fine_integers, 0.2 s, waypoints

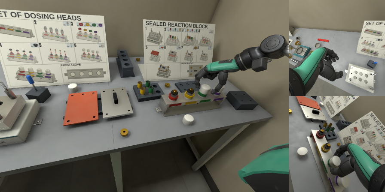R 423 -467 101, 0 1 -100, 89 46 0, 46, tips 16 16 124, 24 77 125, 7 77 126, -10 40 66, -22 40 58. L 616 380 336, -5 -36 -93, -84 -48 23, 44, tips 15 -17 124, 21 -76 125, 4 -76 125, -12 -76 122, -28 -78 110. Base. Head -26 30. Camera 182 -40 390, 64 -38 -67, -43 -90 10
42278,-46663,10144,-16304,-26829,-111,4642,1552,1578,12439,2355,7721,12532,663,7719,12565,-1023,4027,6554,-2162,3970,5821,61581,38042,33601,24371,-13538,1883,4371,1497,-1733,12444,2115,-7611,12517,372,-7596,12524,-1245,-7631,12157,-2762,-7835,10959,0,0,0,-4524,5250

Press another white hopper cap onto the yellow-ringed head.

42301,-46666,11206,-16307,-26831,-112,4656,1558,1523,12442,2363,7763,12519,727,7792,12559,-1028,4037,6524,-2162,3970,5921,61568,38043,33616,24371,-13538,1884,4363,1486,-1653,12462,2112,-7615,12514,369,-7601,12520,-1243,-7648,12160,-2756,-7853,10957,2,-4,-1,-4519,5249
